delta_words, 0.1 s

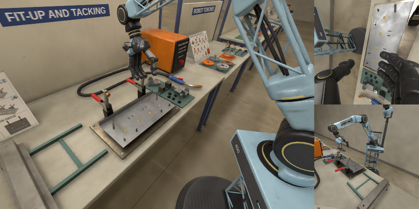R -35 355 672, 32 87 -37, -75 48 46, 68, tips 0 -46 176, 30 45 178, 0 45 178, -30 45 178. Base. Camera 1433, 3 64 77, 100 -5 0

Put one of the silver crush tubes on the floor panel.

R right 59 up 5 away 27 tipaway 2 ccw 4 tipleft 9 open 1t500500500i500500500m500500500r500500500 B500500500
